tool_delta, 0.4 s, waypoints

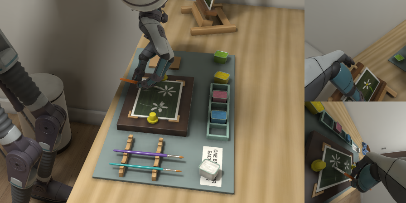R -34 685 944, -50 76 -41, 63 0 -77, 4, tips 22 44 153, 34 68 154, 9 69 154. L 233 559 1443, 0 100 0, -96 0 29, 119, tips 21 13 152, 30 -130 154, 6 -130 154. Camera 781, -1 63 78, 100 1 0

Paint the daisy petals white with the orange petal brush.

R502511498500500500496t503516495i497492497m499492496 L500500500
